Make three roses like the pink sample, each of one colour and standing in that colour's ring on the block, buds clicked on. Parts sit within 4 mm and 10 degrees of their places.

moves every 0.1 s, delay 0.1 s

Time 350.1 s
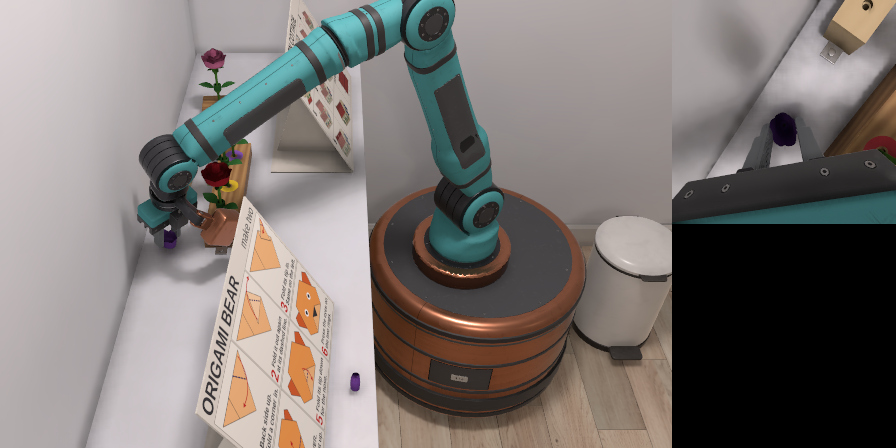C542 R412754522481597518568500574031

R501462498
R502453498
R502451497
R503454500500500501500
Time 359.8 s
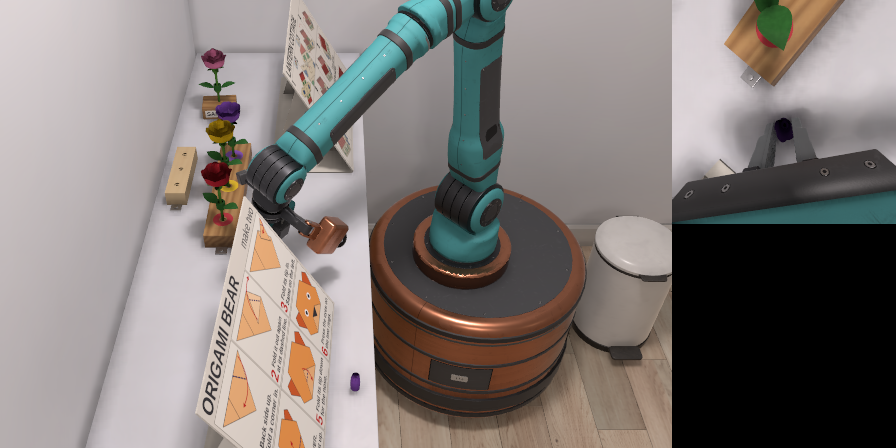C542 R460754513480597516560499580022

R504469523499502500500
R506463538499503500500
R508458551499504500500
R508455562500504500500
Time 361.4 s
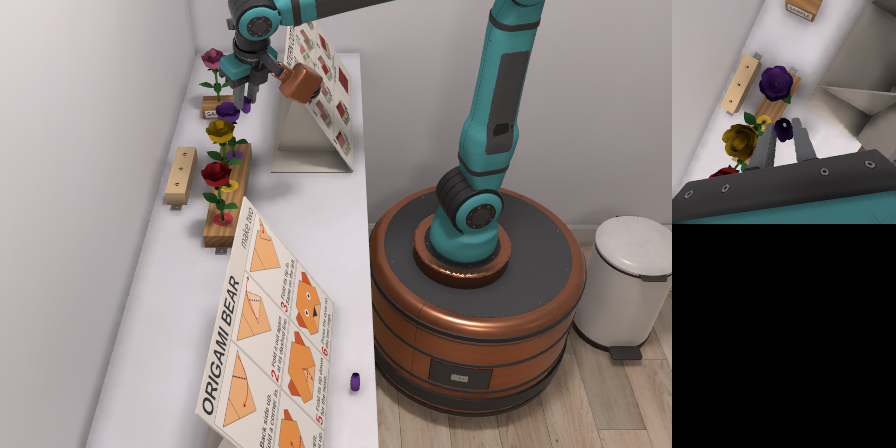C542 R449707578483597518574501567022

R483499508
R491500504
hold
hold
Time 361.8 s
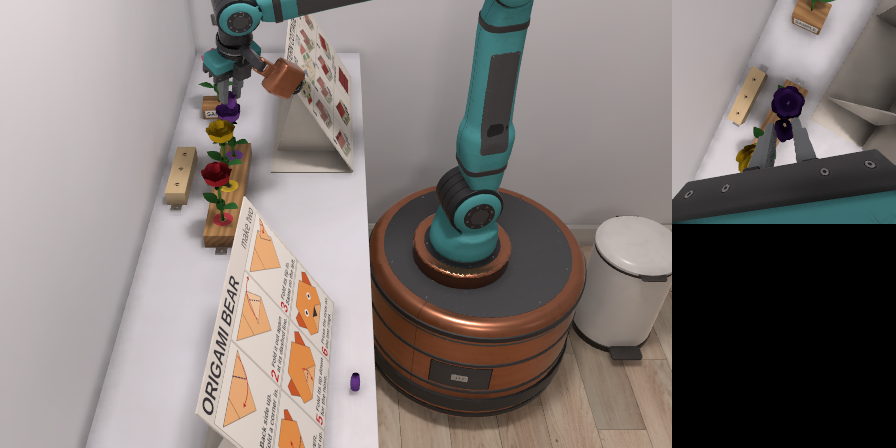C542 R441707582484597519575500566022

hold
hold
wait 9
R498500509500500501500
R496502518
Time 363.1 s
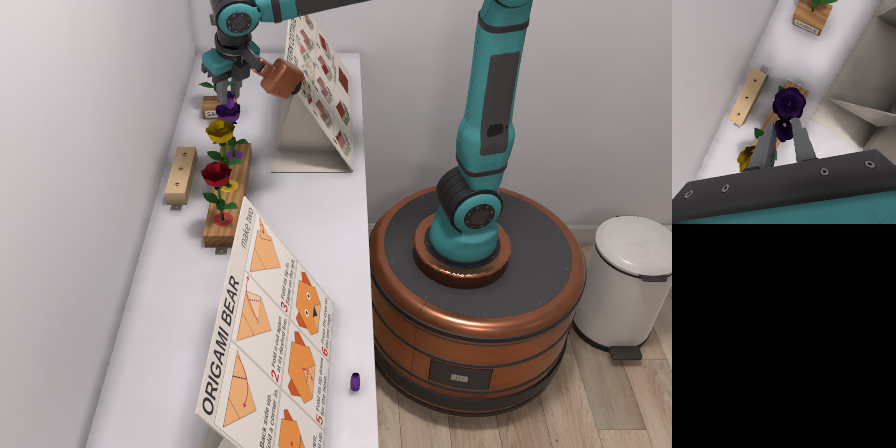C542 R441707582483597519575500566022

R494508522
R496514519
R498517511
R500516505
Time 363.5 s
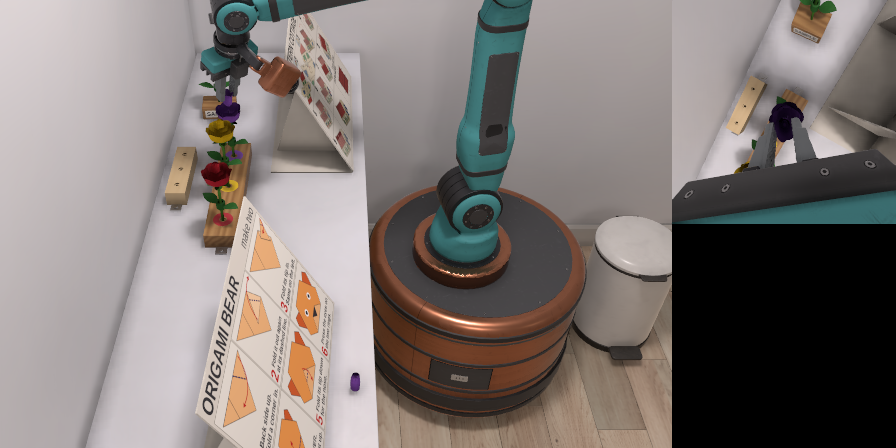C542 R439711588483597519575500566022

R501513501
R501512500
R501508500
hold
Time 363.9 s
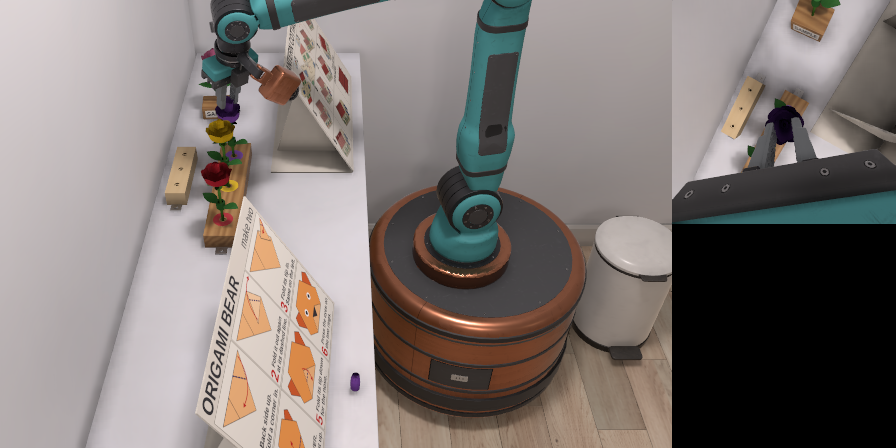C542 R439716589482597519575500566023

R501500500501500500496
hold
R501499500500500500497
hold
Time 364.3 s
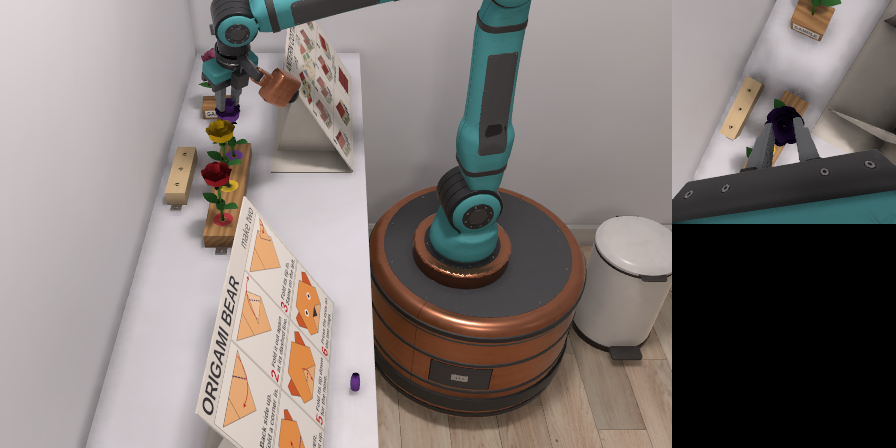C542 R439716589483596520575500567027

hold
R501499500500500500508
R501499500500500500508
R501499500500500500508
hold
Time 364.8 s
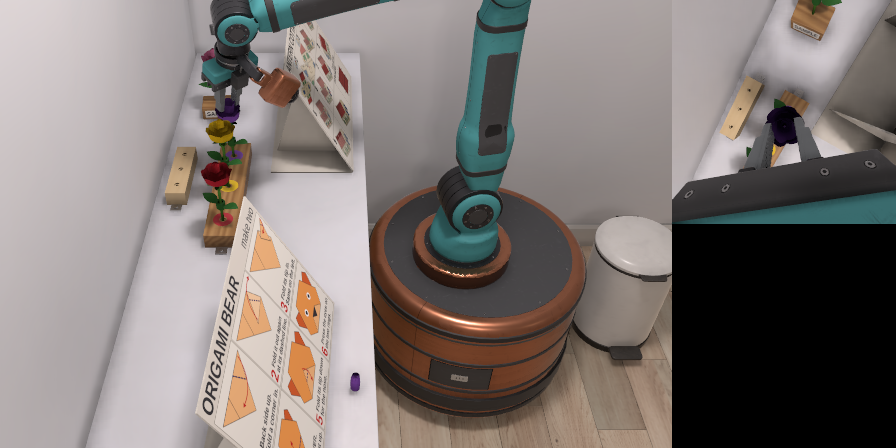C542 R439716589483597519575500566029

R501499500500500500508
hold
R501499500500500500511
hold
R502497500
R503490499
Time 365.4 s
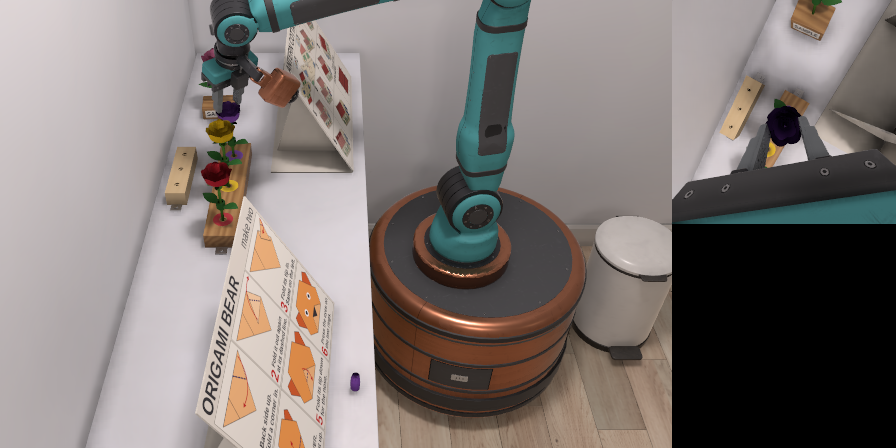C542 R439717589483597519575500566040

R506482496500500500497
R515477488500500500496
R527475478499501500500
R540477464498501499500
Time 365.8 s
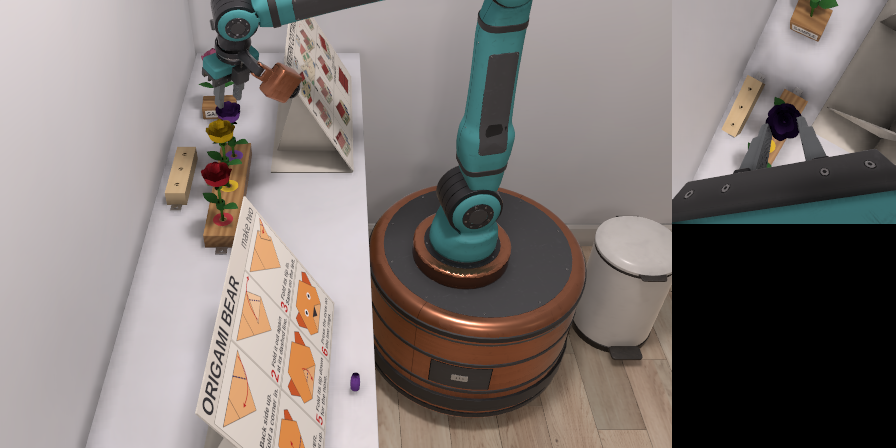C542 R440712587483597519575500566036

R549481451498500499497
R550489439498500498500
R548498432498500498500
R542506427
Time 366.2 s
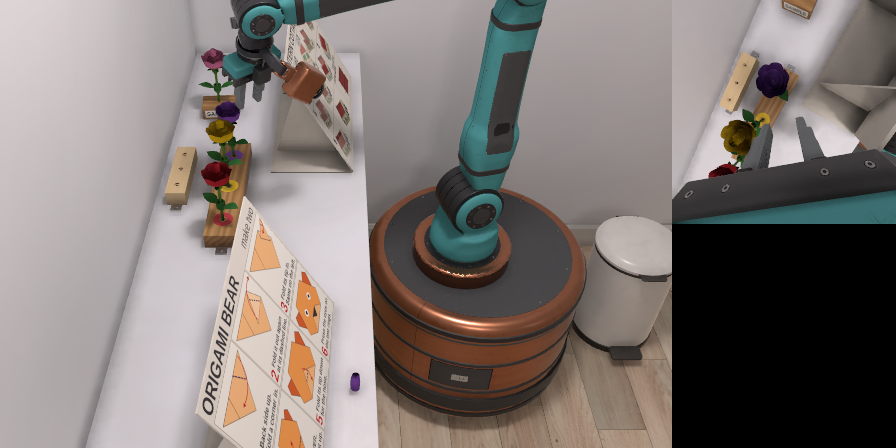C542 R454706573484597518575500566033

R538513424498500499497
R534518423499500499496
R533521422
R532521422
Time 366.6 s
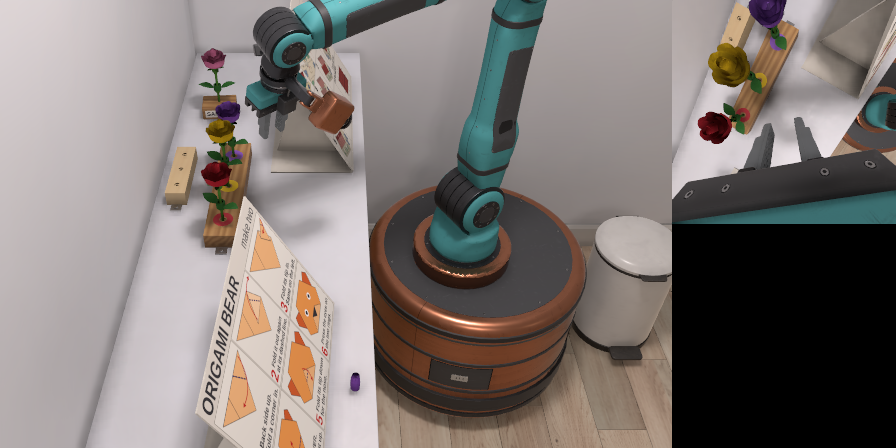C542 R467709549485597517576500566029

R533520422
R534519423498499499500
R534518423
R534518423
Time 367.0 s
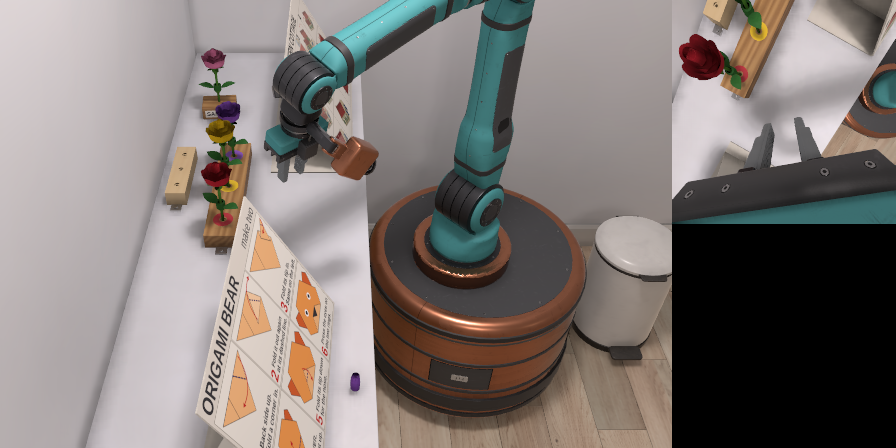C542 R478716523485597517576500566029

R534518422
R532520421
R529521421498500499500
R526524421
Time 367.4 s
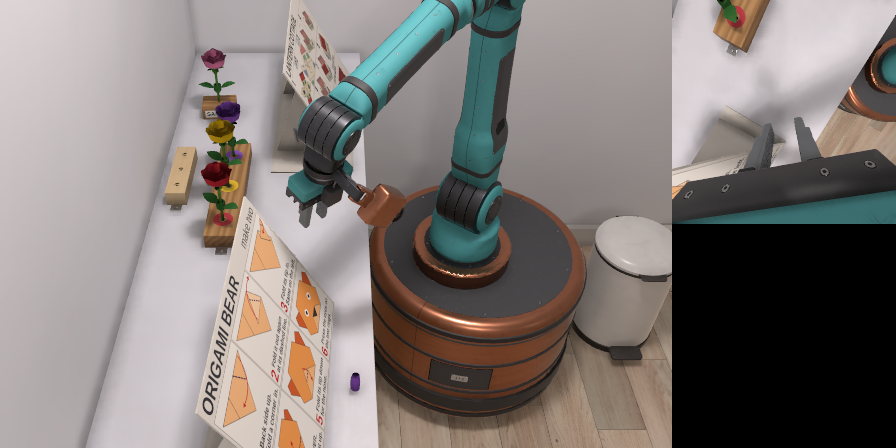C542 R489722498485598516575500566029

R524525421
R523526421
R521527421498499499500
R520527423
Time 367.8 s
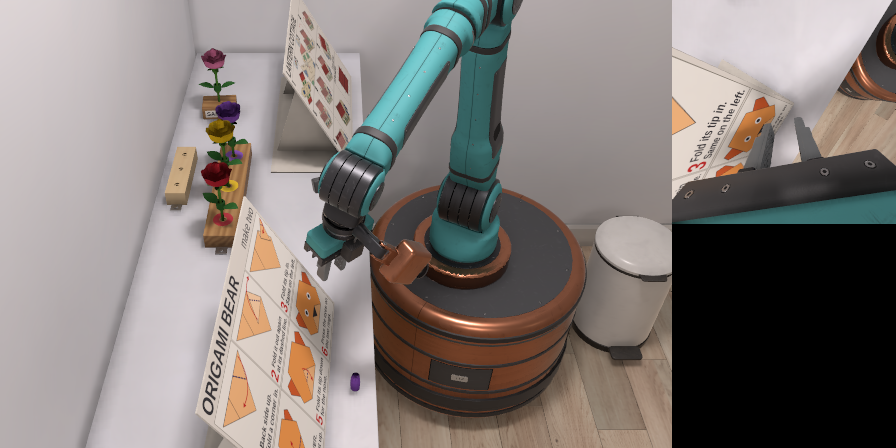C542 R497730472486598516575500566029

R519527426498499498500
R517524434
R514521444
R510515457
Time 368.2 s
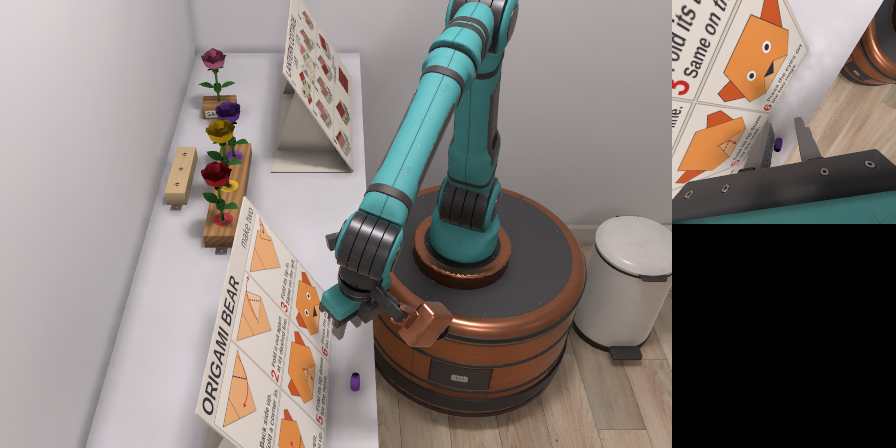C542 R504739447487598515575500566029

R507511469
R504505483
R502502493
R501499499499500500500
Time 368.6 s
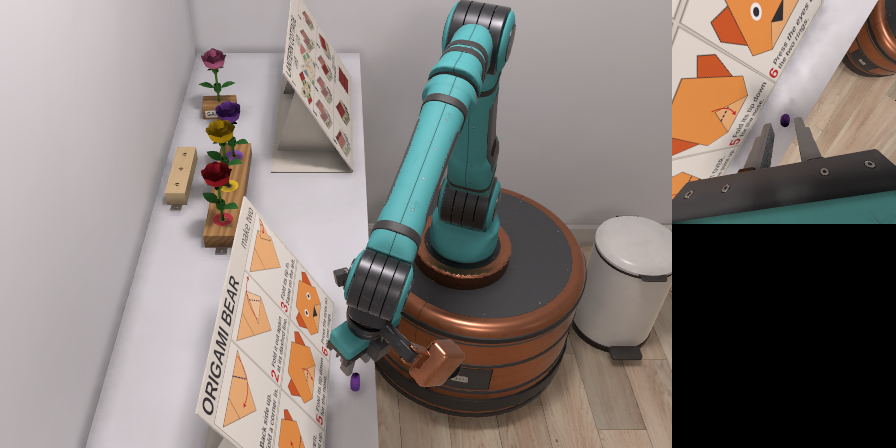C542 R507744435488598514575500566029

hold
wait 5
R499498502
R499498503
hold
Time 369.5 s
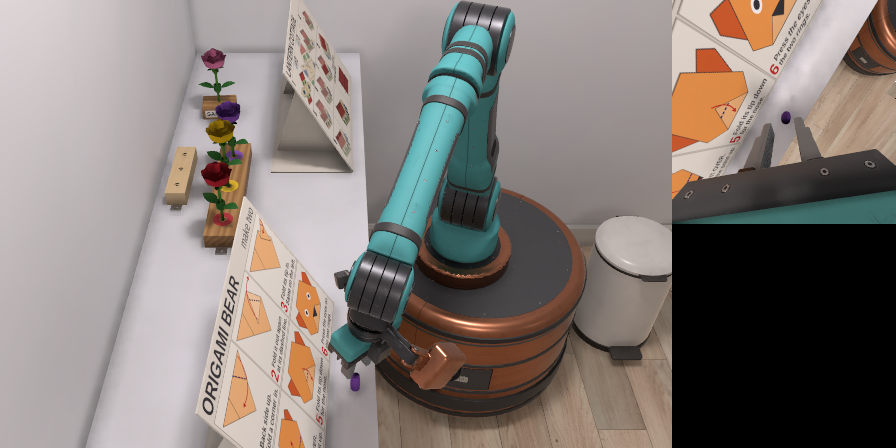C542 R507744434488598513575500566029

hold
hold
R501508502
R501516503499500499500
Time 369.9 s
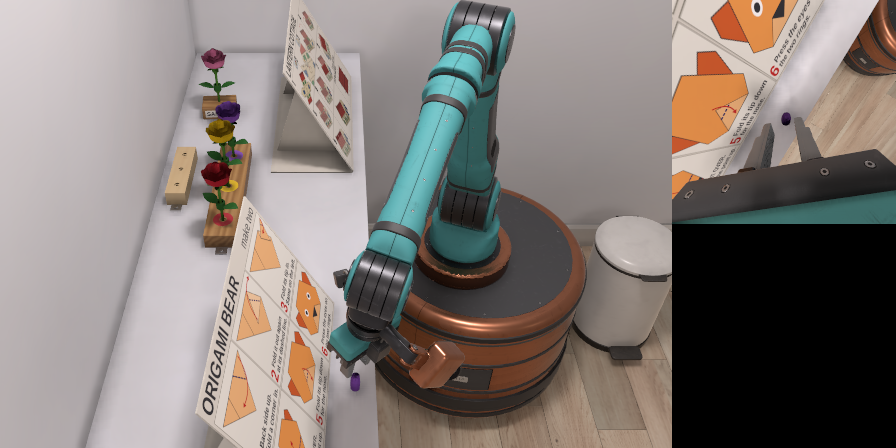C542 R507744435488598513575500566029

R501522503
R500520502
R501513502
hold
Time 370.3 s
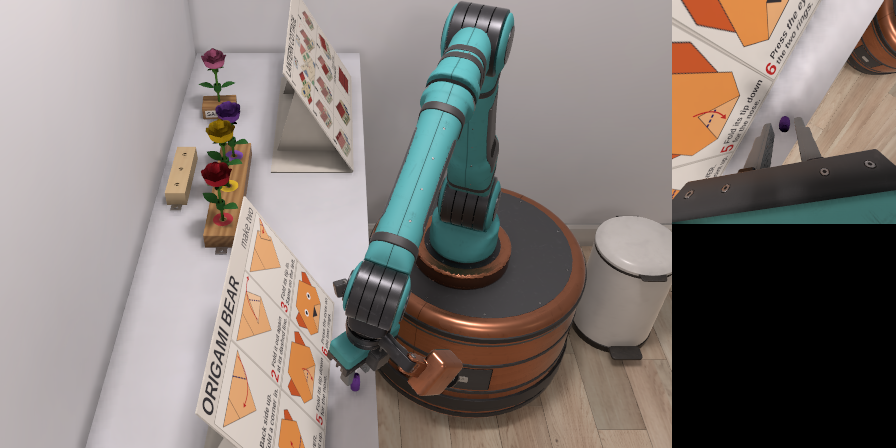C542 R507751435489599513575500566029

hold
R500499501
R500499501500500500471
hold
hold
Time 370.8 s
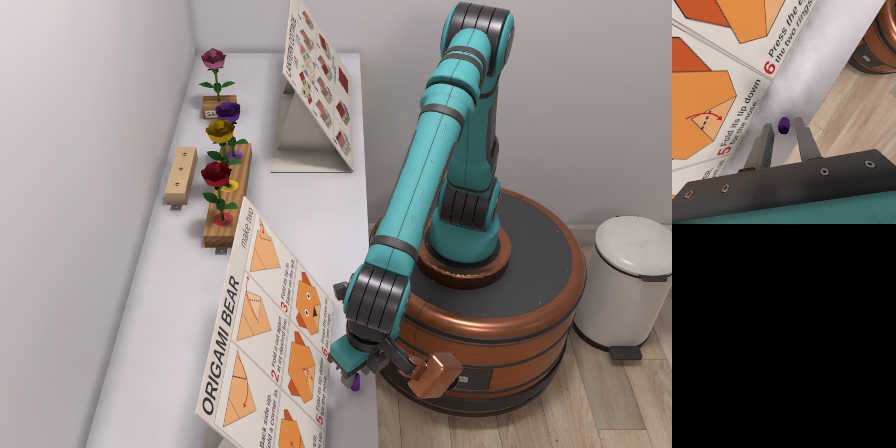C542 R507752435489599513575500566022

hold
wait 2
R500490502
R500483505
R498477515
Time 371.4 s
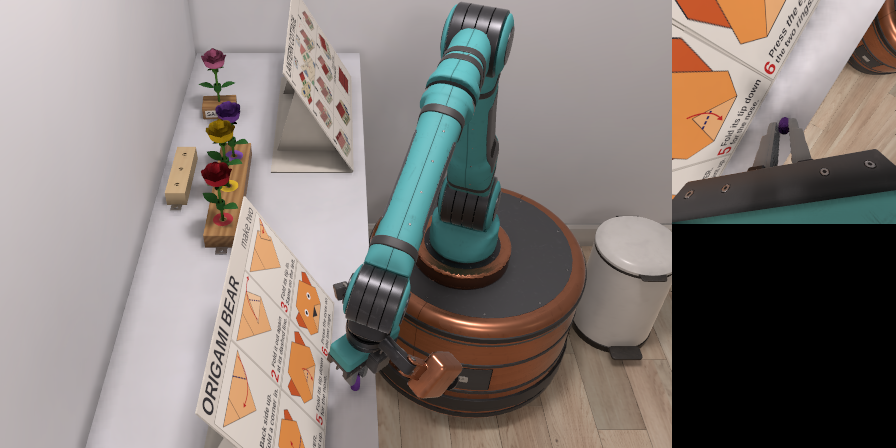C542 R507751435489599513575500566015

R495476528
R491474546
R488472561
R486471573
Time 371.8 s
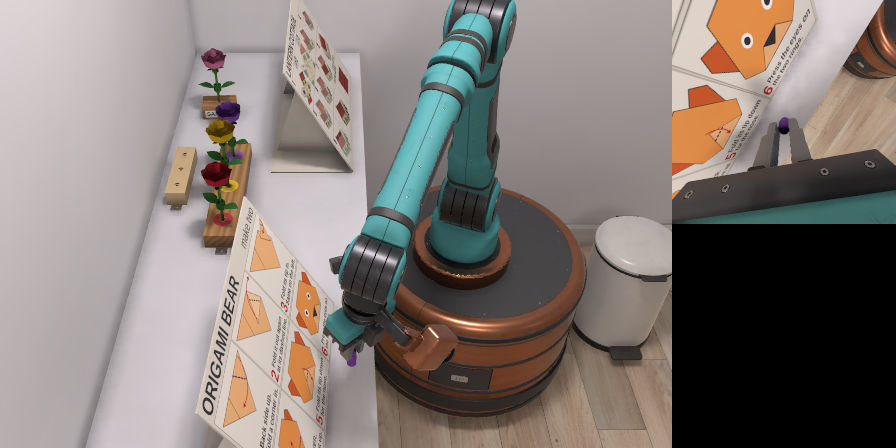C542 R505743445489599513575500566015

R484471579
R483472581
R481473581
R478474581
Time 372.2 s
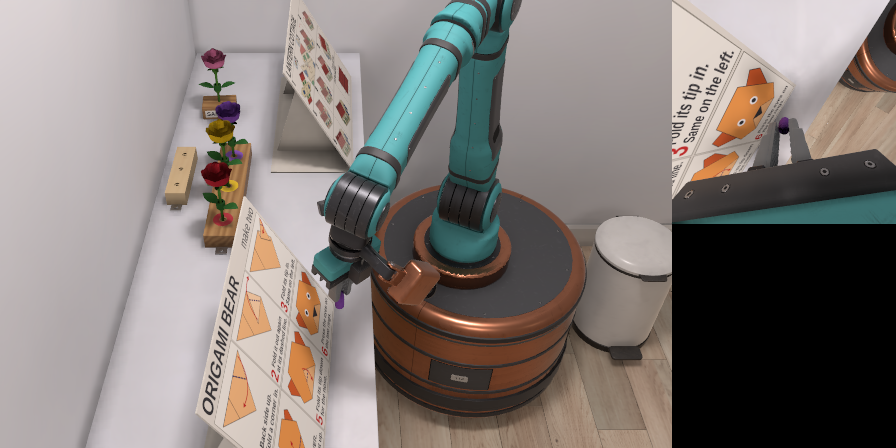C542 R499734470489599512575500567015

R475474581
R471475580
R468477579
R465478578
